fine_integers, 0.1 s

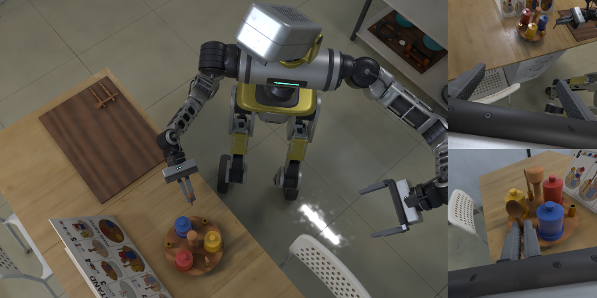R 399 -262 144, 82 46 -35, 49 -87 0, 7. L 467 248 380, 16 -75 -65, -97 -24 3, 110. Base. Camera 864 -127 1511, -43 -3 -90, -10 99 2
39892,-26213,14354,-22919,-5954,-15858,660,46687,24836,38004,19394,-14860,8677,11000,0,0,0

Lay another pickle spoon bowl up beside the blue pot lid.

43333,-22662,13943,-22808,-6001,-15950,42,46685,24845,38003,19387,-14857,8678,11000,-1,4,1
